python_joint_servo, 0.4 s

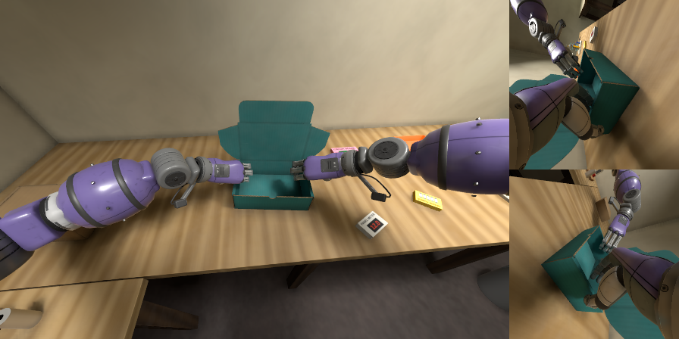R joints 132 58 -136 109 -33 10 70, 518 -159 75, 56 11 -82, -6 99 9, 35, tips 15 22 124, 21 72 125, 4 72 125, -13 73 122. L joints 74 48 -66 111 60 -36 -48, 530 59 60, 65 -10 -76, 6 100 -7, 32, tips 15 -23 124, 21 -70 125, 4 -71 125, -13 -71 122. Torso joints 440. Base. Head 0 46. Camera 164 1 474, 69 0 -72, 0 -100 0
right.servo_j([2.305, 1.011, -2.368, 1.909, -0.577, 0.174, 1.229])
right.gripper.move(0.035)
right.move_thumb(0.015, 0.022, 0.124)
right.move_index(0.021, 0.072, 0.125)
right.move_middle(0.004, 0.072, 0.125)
right.move_ring(-0.013, 0.073, 0.122)
left.servo_j([1.298, 0.846, -1.155, 1.943, 1.047, -0.622, -0.840])
left.gripper.move(0.032)
left.move_thumb(0.015, -0.023, 0.124)
left.move_index(0.021, -0.070, 0.125)
left.move_middle(0.004, -0.071, 0.125)
left.move_ring(-0.013, -0.071, 0.122)
torso.move(0.440)
base.move(0.000, 0.000, 0.000)
head.move(-0.001, 0.805)

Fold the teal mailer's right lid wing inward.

right.servo_j([2.295, 0.963, -2.192, 1.746, -0.799, 0.614, 1.753])
left.servo_j([1.510, 0.806, -1.201, 1.858, 1.409, -0.873, -0.812])
left.gripper.move(0.036)
left.move_thumb(0.015, -0.021, 0.124)
left.move_index(0.021, -0.072, 0.125)
left.move_middle(0.004, -0.072, 0.125)
left.move_ring(-0.013, -0.073, 0.122)
head.move(0.000, 0.804)
